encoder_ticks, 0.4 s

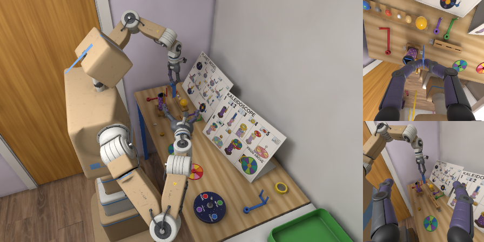R joints 26 56 3 144 -46 12 -164, 324 -126 403, 33 94 -7, 92 -33 -21, 126, tips 0 -74 146, 0 74 147. L joints 133 23 -132 93 -66 36 -98, 431 268 251, 0 0 -100, 32 -95 0, 0, tips 0 7 145, 0 -7 146. Torso joints 488. Base. Camera 37 -848 1098, 27 66 -70, 93 -35 2
2349,2690,2081,3691,1528,2181,179,126,0,-74,146,0,74,147,3566,2315,548,3103,1297,2463,928,0,0,7,145,0,-7,146,488,0,0,2048

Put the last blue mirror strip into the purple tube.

2349,2690,2080,3690,1528,2181,178,126,0,-74,146,0,74,147,3663,2419,548,3260,1261,2458,482,0,0,-5,139,0,11,137,488,0,0,2048
